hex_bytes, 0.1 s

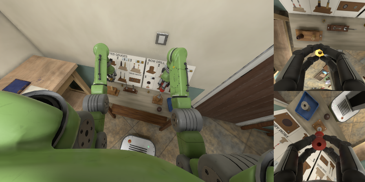R 201 550 391, 0 100 0, -76 0 -64, 18, tips 20 -16 147, 18 17 146, -18 14 146, -18 -15 145. L -206 576 470, 0 100 0, 98 0 -22, 0, tips 20 3 145, 18 -5 146, -18 -7 146, -18 9 147. Base. Camera 812, 0 85 53, 100 0 0

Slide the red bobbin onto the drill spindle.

809802817800800800FBC800800800800800800800800800800800800800800800800800800FFF800800800800800800800800800800800800800800800
